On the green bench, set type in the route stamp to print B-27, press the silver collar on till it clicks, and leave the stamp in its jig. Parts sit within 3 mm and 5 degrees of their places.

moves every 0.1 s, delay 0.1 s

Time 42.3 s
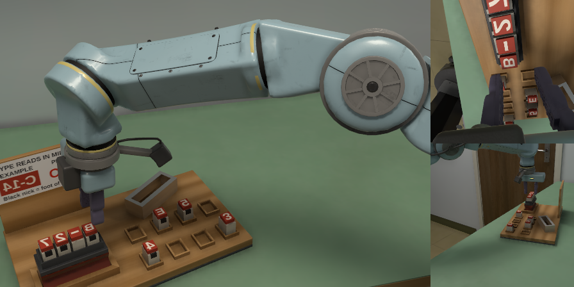C533 R463621395493600494446501584034e544558375

R522503542498485503500
R524511546498483503500
R525519547498483503500
R522525543498485503500
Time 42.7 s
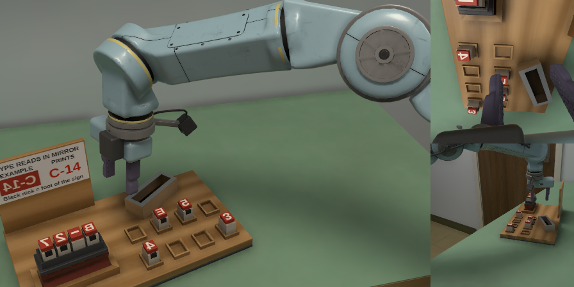C533 R474626415491599489427501569050e552559389

R519526537498487503500
R515521529499490502500
R509513517500494501500
R503505507500497501500
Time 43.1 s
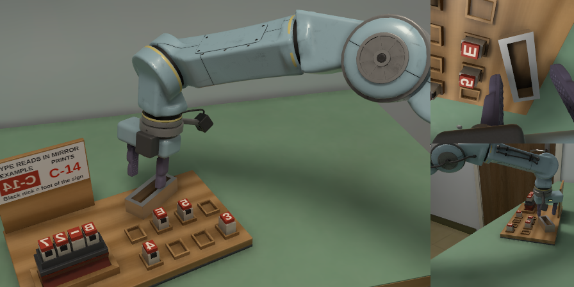C533 R481635427490598486418500557050e556565397

hold
hold
hold
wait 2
R501504499
